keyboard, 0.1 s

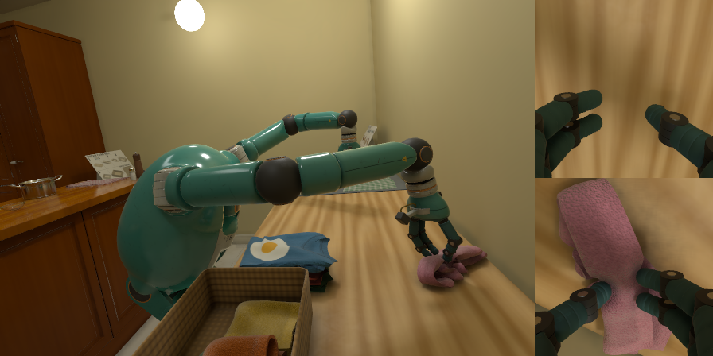R 348 333 609, 20 98 -2, -41 10 91, 20, tips 0 -19 146, 12 18 146, -12 18 146. L 305 256 1125, -1 100 0, 97 1 -23, 36, tips 0 27 145, 12 -26 147, -12 -26 147. Base. Camera 1156, -2 18 98, 99 12 0

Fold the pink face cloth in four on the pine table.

R> a5 f1 w11 i1 e1 L> x1
